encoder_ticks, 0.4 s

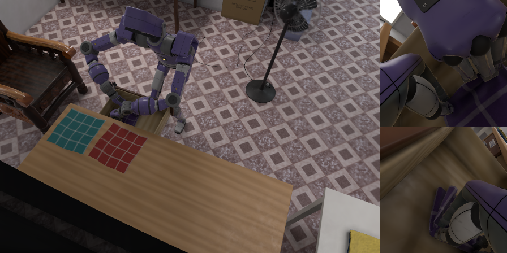R joints 85 60 -85 113 82 -38 -50, 414 -135 685, 17 0 -99, -1 100 0, 0, tips 15 37 125, 17 52 126, 6 45 64, -10 43 57. L joints 87 10 -77 78 64 -50 -32, 503 -134 685, 17 0 -98, -1 100 0, 0, tips 16 -36 125, 17 -50 125, 7 -44 64, -10 -42 57. Torso joints 328. Base. Camera 1186 679 2184, -48 -19 -86, -39 92 1
3019,2733,1075,3330,2984,1621,1474,0,15,37,125,17,52,126,6,45,64,-10,43,57,3033,2162,1169,2930,2773,1483,1680,0,16,-36,125,17,-50,125,7,-44,64,-10,-42,57,328,0,0,2048

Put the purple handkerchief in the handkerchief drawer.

3017,2736,1075,3332,2985,1622,1472,14,15,27,124,15,68,126,6,43,73,-10,40,65,3033,2159,1168,2924,2773,1482,1678,15,15,-26,124,15,-69,125,7,-44,73,-10,-40,66,328,0,0,2048
